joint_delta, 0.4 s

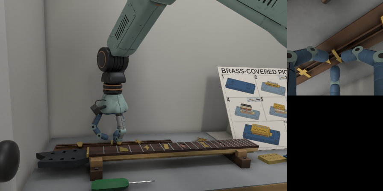R joints 17 41 83 2 49 2, 543 -167 906, -1 0 -100, 94 -34 0, 24, tips 0 -20 132, 18 10 133, -17 10 133. Torso joints 288. Base. Camera 105 328 1157, 54 -83 -16, -83 -55 3

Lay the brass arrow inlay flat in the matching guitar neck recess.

R501507499501493497501t500500500i499500500m501500500
